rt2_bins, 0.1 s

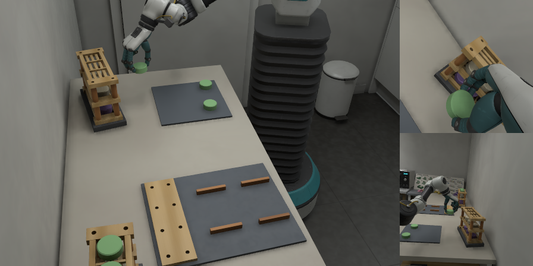R 466 -569 184, -1 1 -100, 72 -69 -1, 45, tips 15 12 125, 24 72 125, 6 72 125, -10 42 56, -22 42 51. Base. Camera 1764 -183 912, -79 -10 -61, -13 99 1

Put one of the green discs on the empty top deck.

0 127 112 136 129 128 124 176 128 128 128 128 128 128 128 128 128 128 128 128 128 128 128 128 128 128
